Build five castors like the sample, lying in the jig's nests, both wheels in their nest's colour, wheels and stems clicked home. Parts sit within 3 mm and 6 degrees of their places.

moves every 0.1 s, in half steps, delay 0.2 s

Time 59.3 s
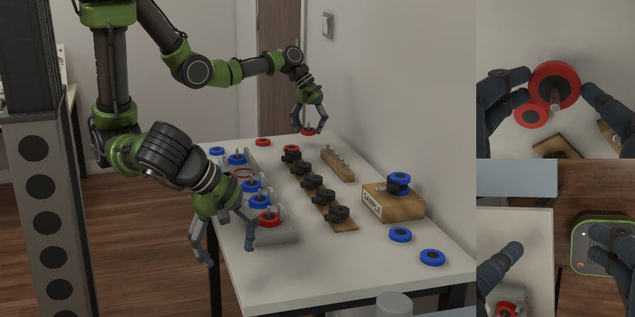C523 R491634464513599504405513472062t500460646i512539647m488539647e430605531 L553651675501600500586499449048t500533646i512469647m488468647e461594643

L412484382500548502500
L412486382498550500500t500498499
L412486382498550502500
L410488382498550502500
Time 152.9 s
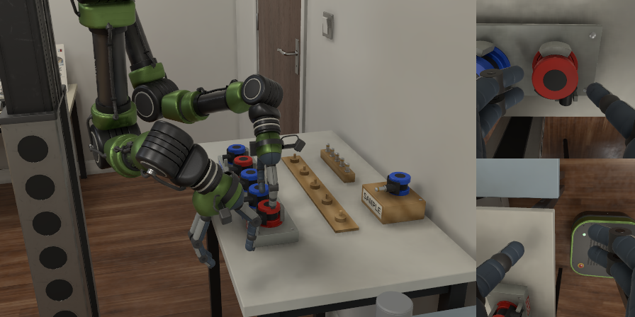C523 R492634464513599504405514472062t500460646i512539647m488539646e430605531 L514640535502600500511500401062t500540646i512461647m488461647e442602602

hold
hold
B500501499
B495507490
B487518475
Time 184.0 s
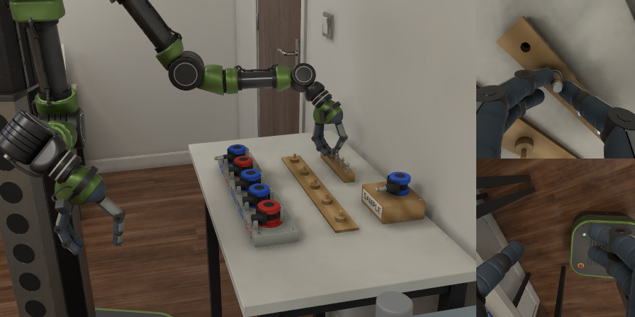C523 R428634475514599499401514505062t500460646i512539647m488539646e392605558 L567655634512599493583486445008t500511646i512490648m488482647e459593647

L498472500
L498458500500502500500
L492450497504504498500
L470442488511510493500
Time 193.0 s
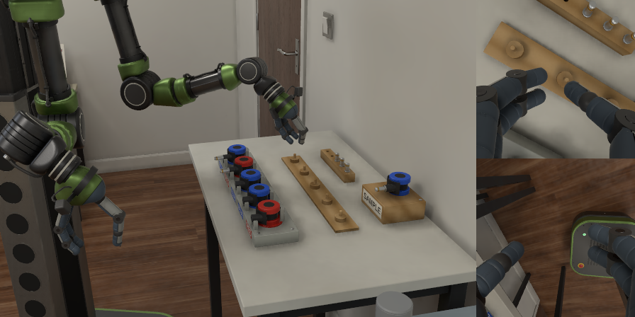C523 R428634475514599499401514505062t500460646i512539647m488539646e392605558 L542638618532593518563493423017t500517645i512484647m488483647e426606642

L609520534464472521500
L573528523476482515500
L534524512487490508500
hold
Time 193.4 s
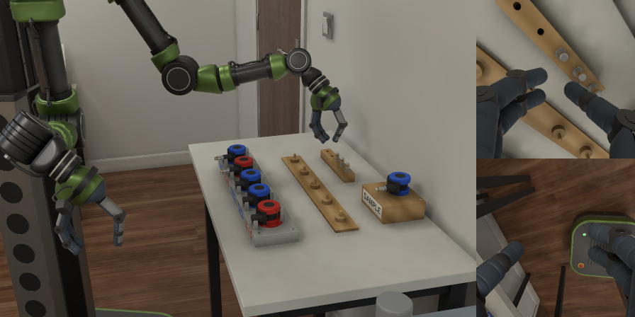C523 R429634475514599499401514505062t500460646i512539647m488539646e392605558 L565641624513599496581487442017t500517645i512484647m488483647e455596643

hold
hold
hold
hold
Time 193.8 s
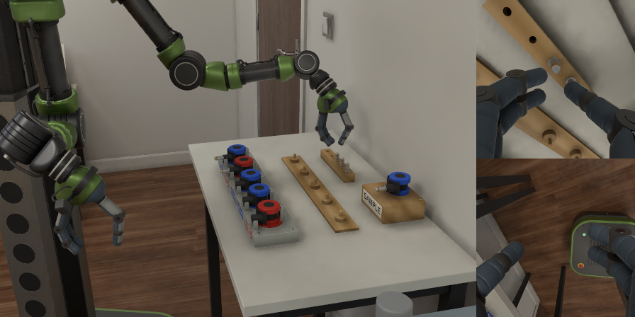C523 R428634475514599499401514505062t500460646i512539647m488539646e392605558 L568644625511599492583487445017t500517645i512484647m488483647e461592644

hold
L500514498t500502500i500499500m500499500
L502528498500500498500
L502540498
L504544498i500499500
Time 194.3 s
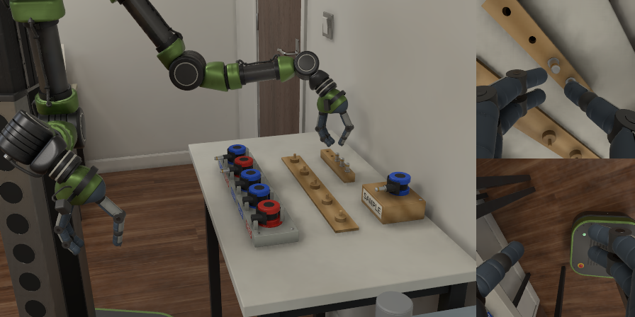C523 R428634475514599499401514505062t500460646i512539647m488539646e392605558 L568644625511599492583486445017t500517645i512483647m488483647e461593644

L504540498
L502532498
L500518498
hold
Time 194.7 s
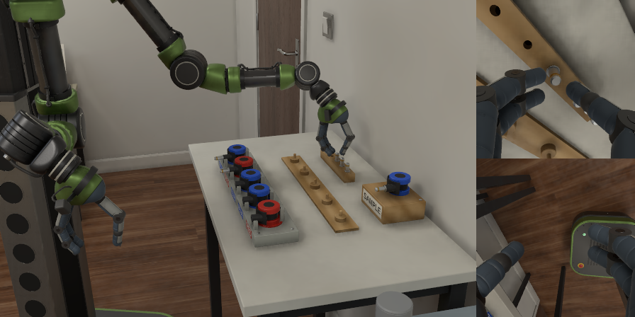C523 R428634475514599499401514505062t500460646i512539647m488539646e392605558 L569652625512599492582486445020t500519645i512482647m488483647e462592644

hold
hold
hold
Lt500492500i500506500
hold
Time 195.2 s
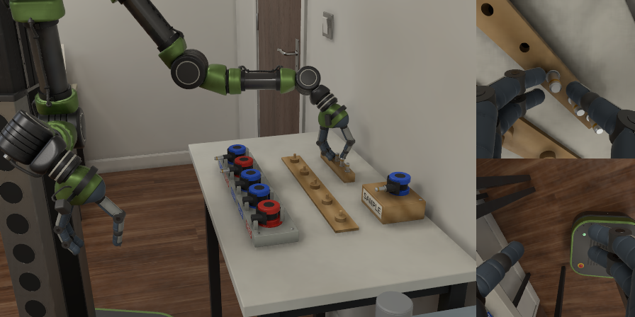C523 R428634475514599499401514505062t500460646i512539647m488539646e392605558 L569655624512599492582486445020t500519645i512482647m488483647e462592644

Li500506500
Li500505500
hold
Lt500498500i500506499
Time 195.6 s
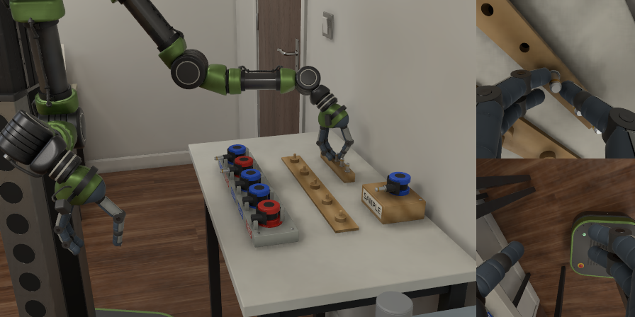C523 R428634475514599499401514505062t500460646i512539647m488539646e392605558 L569655624512599492582486445010t500512645i512487647m488483647e462592644

Lt500497500i500507498
Lt500496500i500508498
Lt500495499i500508497
Lt500495498i500508496
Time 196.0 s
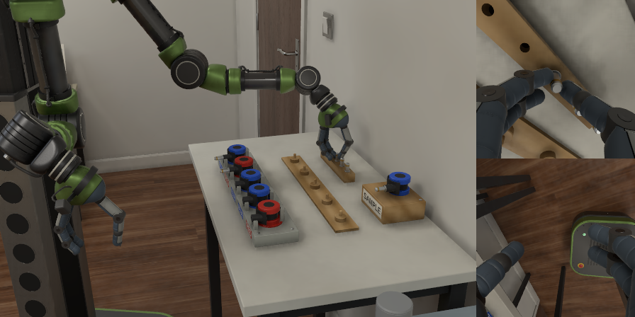C523 R428634475514599499401514505062t500460646i512539647m488539646e392605558 L569655624512599492582486445009t500512646i512490647m488483647e462592644

Lt500494497
hold
hold
L498486500
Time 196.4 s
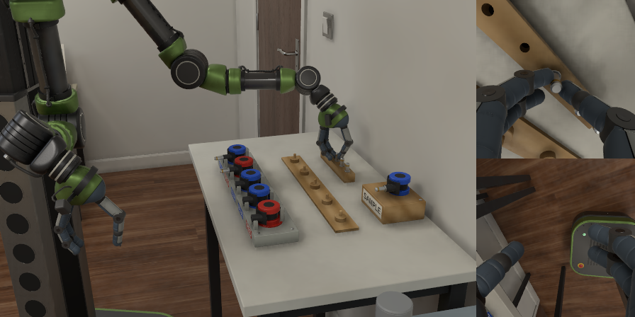C523 R428634475514599499401514505062t500460646i512539647m488539646e392605558 L569655624512599492582486445007t500510646i512490647m488483647e462592644

L498472500
L498456500502502498500
L491448495506504497500
L467442482513510492500
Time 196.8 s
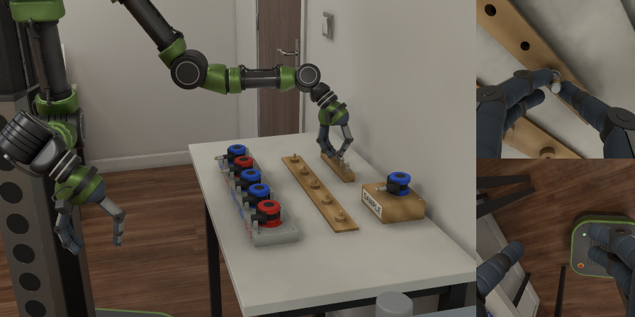C523 R428634475514599499401514505062t500460646i512539647m488539646e392605558 L569652624512599492582486445007t500510645i512489647m488483647e462592644

L439440465521516487500
L407450447532524480500
L385464434539530475500
L370482426549536472500
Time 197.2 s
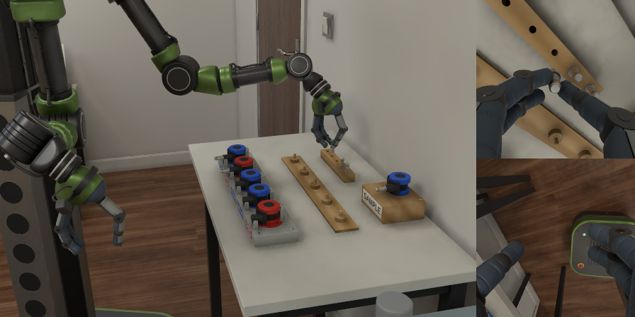C523 R429634475514599499401514505062t500460646i512539647m488539646e392605558 L563642621518598500577486438007t500510645i512489647m488483647e456595642

L367494424554540467500
L370500426558544464500
L372504430562548462500
L377504435564548462500
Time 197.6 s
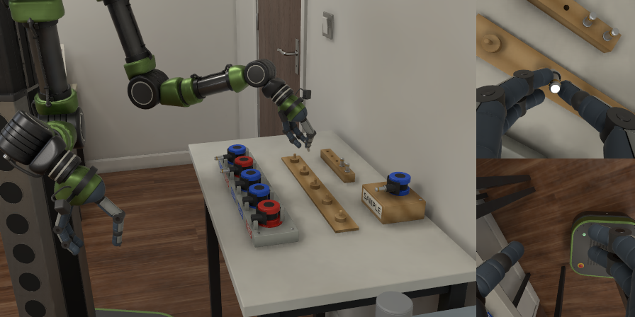C523 R428634475514599499401514505062t500460646i512539647m488539646e392605558 L541638608539589523559495420007t500510645i512489647m488483647e432605639

L381504437563548460500
L383504438563548460500
L381506437563550460500
L377508435564548462500
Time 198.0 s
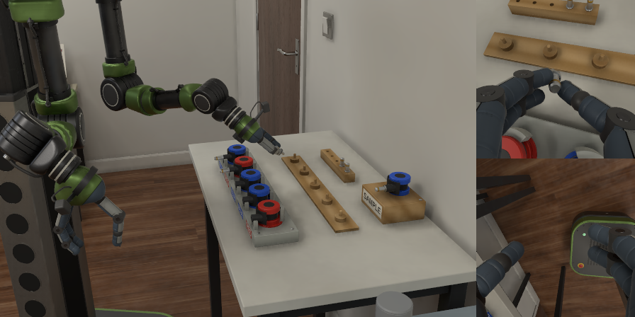C523 R428634475514599499401514505062t500460646i512539647m488539646e392605558 L519639596568563538534518408007t500510645i512489647m488483647e411608646

L373512434562546462500
L373522434556542465500
L377534435551538469500
L392552443541532475500
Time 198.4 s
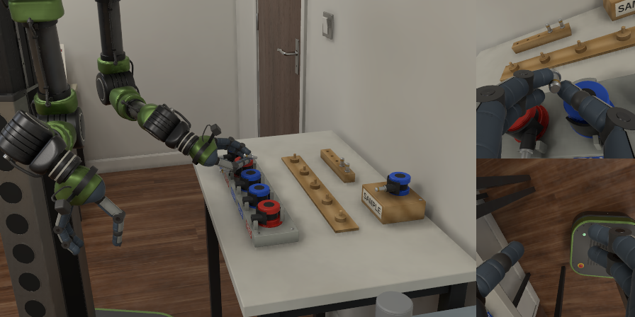C523 R428634475514599499401514505062t500460646i512539647m488539646e392605558 L497640585590529532515548414007t500510645i512489647m488483647e404607657

L414568455533526478500
L444570473524520485500
L470560486519514490500
L489538495
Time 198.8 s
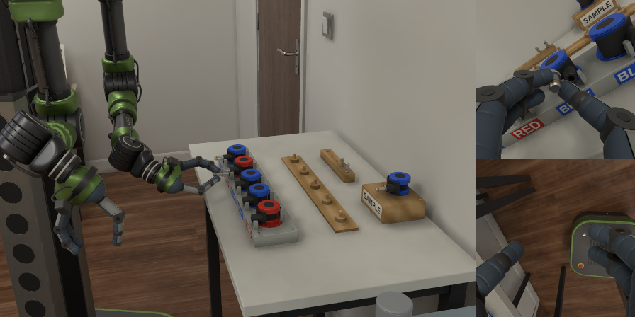C523 R428634475514599499401514505062t500460646i512539647m488539646e392605558 L479649574598507518509566426007t500510645i512489647m488483647e407607659

hold
hold
hold
L512500502
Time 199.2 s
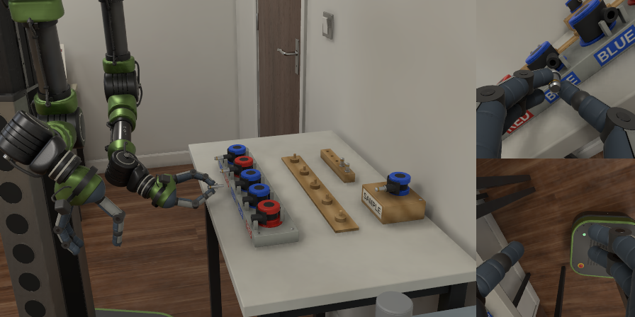C523 R428634475514599499401514505062t500460646i512539647m488539646e392605558 L476655573599502514508571430007t500510645i512489647m488483647e408607656

L525500505
L531500506
L529500506
L523500505
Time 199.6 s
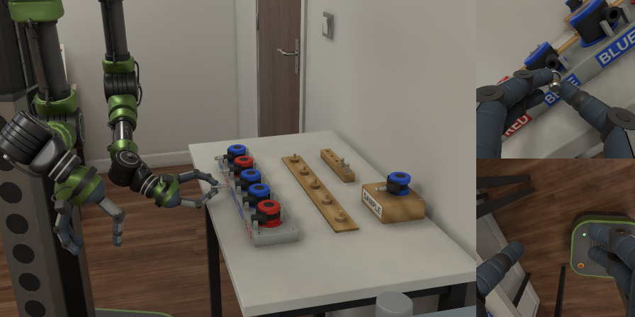C523 R428634475514599499401514505062t500460646i512539647m488539646e392605558 L479655573599503514508571430007t500510645i512489647m488483647e408607656

L521500505
L519500506
L519500508
L521500507
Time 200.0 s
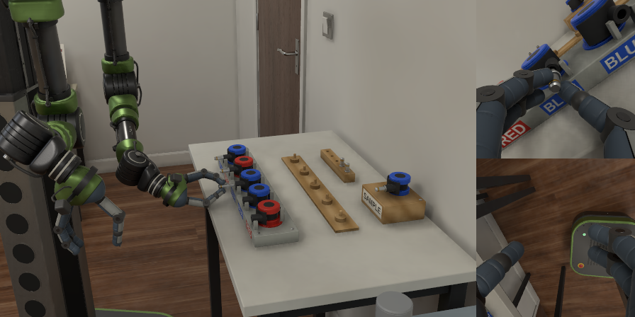C523 R428634475514599499401514505062t500460646i512539647m488539646e392605558 L484655574599503514508571430007t500510645i512489647m488483647e407607656

L521500505
L513500504
hold
hold
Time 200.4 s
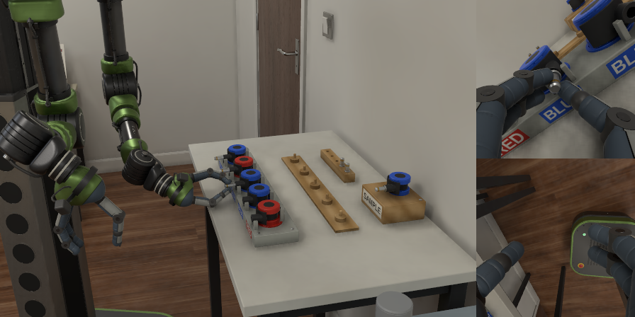C523 R428634475514599499401514505062t500460646i512539647m488539646e392605558 L488655575599503514508571430007t500510645i512489647m488483647e407607655

hold
Lt500501500i500501500
hold
Li500499500m500499500
Lt500501500i500498500m500497500
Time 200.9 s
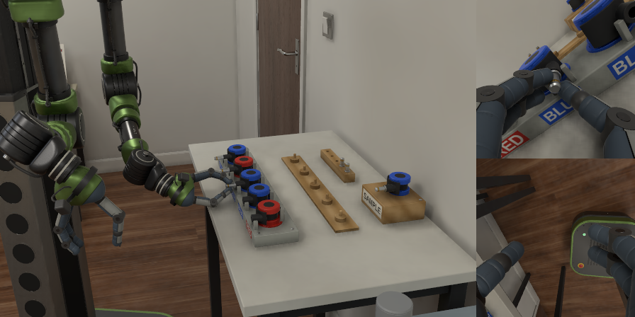C523 R428634475514599499401514505062t500460646i512539647m488539646e392605558 L488655575599503514508571430008t500510645i512489647m488483647e407607655

Lt500503500i500497500m500496500
Li500497500m500498500
L500498500m500501500
Lt500503500i500498499m500504500
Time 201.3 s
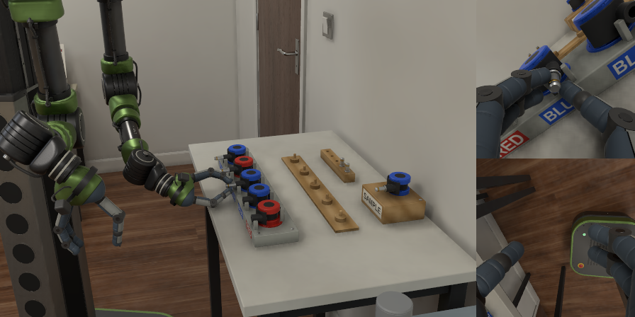C523 R428634475514599499401514505062t500460646i512539647m488539646e392605558 L488655575599503514508571430011t500512646i512487647m488481647e407607655

Lt500503500
hold
L496500501
L484500498m500501500
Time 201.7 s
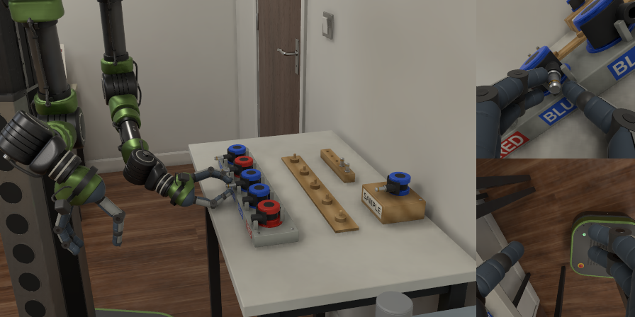C523 R428634475514599499401514505062t500460646i512539647m488539646e392605558 L488655575599503514508571430016t500516646i512484647m488483647e407607655

L471498498
L468490500
L472482506
L485476512
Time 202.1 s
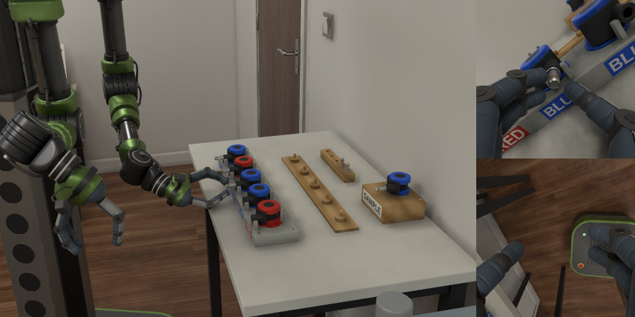C523 R428634475514599499401514505062t500460646i512539647m488539646e392605558 L485655575599503514508571430016t500517646i512484646m488484647e407607656

L496478515
L510484513
L518494512
L524500513
